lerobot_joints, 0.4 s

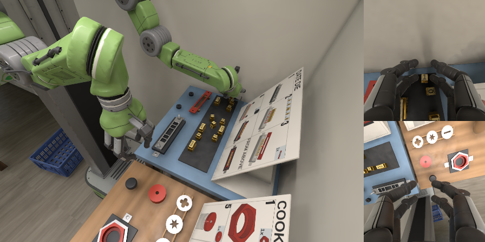R joints 3 -35 77 74 122 147 -138, 426 -210 192, 4 3 -100, -24 -97 -4, 30, tips 18 -23 147, 18 22 146, -18 22 146, -18 -23 147. L joints -5 28 -10 66 -15 -102 -146, 570 338 53, 9 72 -69, 99 -12 0, 24, tips 18 20 147, 18 -20 147, -18 -20 147, -18 20 147. Torso joints 842. Base. Camera 648 -395 566, -30 62 -72, 89 45 2
{"right_j1.pos": 3.5, "right_j2.pos": -35.4, "right_j3.pos": 76.6, "right_j4.pos": 73.6, "right_j5.pos": 122.5, "right_j6.pos": 147.2, "right_j7.pos": -138.3, "right_grip.pos": 23, "right_thumb_x.pos": 18.4, "right_thumb_y.pos": -23.2, "right_thumb_z.pos": 147.1, "right_index_x.pos": 18.4, "right_index_y.pos": 22.4, "right_index_z.pos": 146.5, "right_middle_x.pos": -18.4, "right_middle_y.pos": 22.4, "right_middle_z.pos": 146.5, "right_ring_x.pos": -18.4, "right_ring_y.pos": -22.8, "right_ring_z.pos": 146.7, "left_j1.pos": -5.0, "left_j2.pos": 28.1, "left_j3.pos": -9.6, "left_j4.pos": 66.0, "left_j5.pos": -15.2, "left_j6.pos": -101.9, "left_j7.pos": -145.6, "left_grip.pos": 19, "left_thumb_x.pos": 18.4, "left_thumb_y.pos": 19.6, "left_thumb_z.pos": 146.5, "left_index_x.pos": 18.4, "left_index_y.pos": -20.1, "left_index_z.pos": 146.9, "left_middle_x.pos": -18.4, "left_middle_y.pos": -20.1, "left_middle_z.pos": 146.9, "left_ring_x.pos": -18.4, "left_ring_y.pos": 20.0, "left_ring_z.pos": 146.9, "t1.pos": 841.9, "forward.pos": 0.0, "left.pos": 0.0, "turn_left.pos": 0.0}

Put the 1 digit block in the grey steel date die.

{"right_j1.pos": 3.5, "right_j2.pos": -35.4, "right_j3.pos": 76.6, "right_j4.pos": 73.6, "right_j5.pos": 122.5, "right_j6.pos": 147.2, "right_j7.pos": -138.3, "right_grip.pos": 24, "right_thumb_x.pos": 18.4, "right_thumb_y.pos": -23.2, "right_thumb_z.pos": 147.1, "right_index_x.pos": 18.4, "right_index_y.pos": 23.0, "right_index_z.pos": 146.8, "right_middle_x.pos": -18.4, "right_middle_y.pos": 23.0, "right_middle_z.pos": 146.8, "right_ring_x.pos": -18.4, "right_ring_y.pos": -23.1, "right_ring_z.pos": 147.0, "left_j1.pos": -5.0, "left_j2.pos": 28.1, "left_j3.pos": -9.6, "left_j4.pos": 66.0, "left_j5.pos": -15.2, "left_j6.pos": -101.9, "left_j7.pos": -145.6, "left_grip.pos": 8, "left_thumb_x.pos": 18.4, "left_thumb_y.pos": 12.9, "left_thumb_z.pos": 146.5, "left_index_x.pos": 18.4, "left_index_y.pos": -12.3, "left_index_z.pos": 147.0, "left_middle_x.pos": -18.4, "left_middle_y.pos": -12.6, "left_middle_z.pos": 147.0, "left_ring_x.pos": -18.4, "left_ring_y.pos": 12.6, "left_ring_z.pos": 147.0, "t1.pos": 841.9, "forward.pos": -0.1, "left.pos": 0.0, "turn_left.pos": 0.0}
